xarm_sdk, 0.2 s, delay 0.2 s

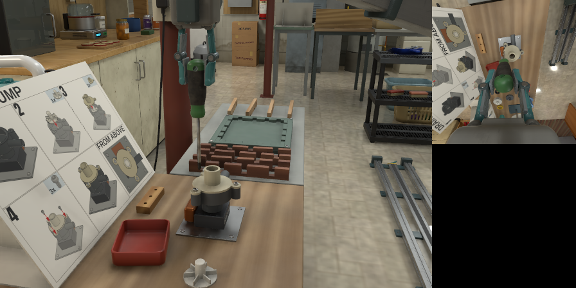R 857 363 274, 0 0 -100, -100 8 0, 32. Base. Camera 678 1035 407, 20 -92 -35, -98 -21 0
arm.set_servo_cartesian([857.1, 363.2, 274.1, 180.0, 0.0, -94.5])
arm.set_gripper_position(285)
base.move(0.0, 0.0, 0.0)

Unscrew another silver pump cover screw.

arm.set_servo_cartesian([859.0, 380.9, 275.1, 180.0, 0.0, -153.6])
arm.set_gripper_position(1)
base.move(0.0, -0.2, 0.0)
